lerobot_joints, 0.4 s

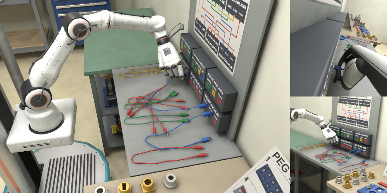R joints -21 36 72 -71 91 110, 768 82 51, 39 -4 -92, -11 -99 0, 4, tips 23 49 154, 25 84 157, 9 64 89, -14 62 80, -31 59 72. Torso joints 320. Base. Camera 428 -953 775, 11 78 -62, 99 -16 -3
{"j1.pos": -20.7, "j2.pos": 36.2, "j3.pos": 71.7, "j4.pos": -71.2, "j5.pos": 91.4, "j6.pos": 110.1, "grip.pos": 3, "thumb_x.pos": 23.2, "thumb_y.pos": 48.5, "thumb_z.pos": 153.8, "index_x.pos": 25.3, "index_y.pos": 84.3, "index_z.pos": 157.1, "middle_x.pos": 9.1, "middle_y.pos": 64.2, "middle_z.pos": 88.6, "ring_x.pos": -14.1, "ring_y.pos": 61.5, "ring_z.pos": 79.7, "little_x.pos": -31.3, "little_y.pos": 59.4, "little_z.pos": 72.3, "t1.pos": 320.1, "forward.pos": 0.0, "left.pos": 0.0, "turn_left.pos": 0.0}

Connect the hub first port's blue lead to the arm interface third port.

{"j1.pos": -20.4, "j2.pos": 29.2, "j3.pos": 83.0, "j4.pos": -69.4, "j5.pos": 80.0, "j6.pos": 112.3, "grip.pos": 4, "thumb_x.pos": 23.3, "thumb_y.pos": 48.0, "thumb_z.pos": 153.8, "index_x.pos": 25.4, "index_y.pos": 84.8, "index_z.pos": 156.1, "middle_x.pos": 9.1, "middle_y.pos": 62.7, "middle_z.pos": 93.1, "ring_x.pos": -14.1, "ring_y.pos": 61.0, "ring_z.pos": 82.2, "little_x.pos": -31.3, "little_y.pos": 58.4, "little_z.pos": 73.8, "t1.pos": 320.1, "forward.pos": -0.2, "left.pos": 0.0, "turn_left.pos": 0.0}
